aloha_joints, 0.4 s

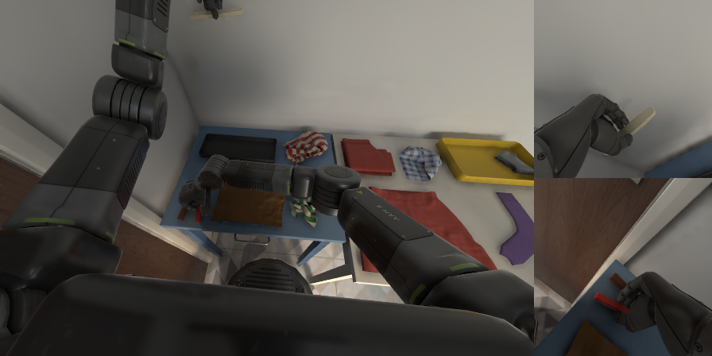R joints 62 -13 -91 68 71 -48 -17, 319 275 791, -1 2 -100, -11 99 2, 15, tips 15 32 124, 21 62 125, 4 63 125, -12 63 121, -28 65 110. L joints 87 11 -23 63 21 -91 15, 689 194 1231, 26 0 -97, -97 0 -26, 16, tips 15 -30 124, 20 -61 125, 5 -60 125, -12 -55 121, -28 -58 109. Torso joints 300. Base. Head 5 55. Camera 82 8 1377, 54 5 -84, 9 -100 0
[1.521, 0.187, -0.396, 1.098, 0.361, -1.592, 0.259, 0.16, 0.015, -0.030, 0.124, 0.020, -0.061, 0.125, 0.005, -0.060, 0.125, -0.012, -0.055, 0.121, -0.028, -0.058, 0.109, 1.082, -0.231, -1.594, 1.195, 1.245, -0.834, -0.300, 0.16, 0.015, 0.032, 0.124, 0.021, 0.062, 0.125, 0.004, 0.063, 0.125, -0.012, 0.063, 0.121, -0.028, 0.065, 0.110, 0.300, 0.000, 0.000, 0.000, 0.087, 0.958]

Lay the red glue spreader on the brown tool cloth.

[1.521, 0.187, -0.396, 1.097, 0.361, -1.591, 0.258, 0.01, 0.014, -0.044, 0.120, 0.020, -0.053, 0.122, 0.005, -0.055, 0.123, -0.012, -0.054, 0.121, -0.028, -0.058, 0.109, 1.083, -0.231, -1.594, 1.195, 1.245, -0.834, -0.300, 0.00, 0.015, 0.036, 0.124, 0.021, 0.057, 0.125, 0.004, 0.058, 0.125, -0.012, 0.054, 0.122, -0.028, 0.055, 0.110, 0.300, 0.000, 0.000, 0.000, 0.087, 0.957]
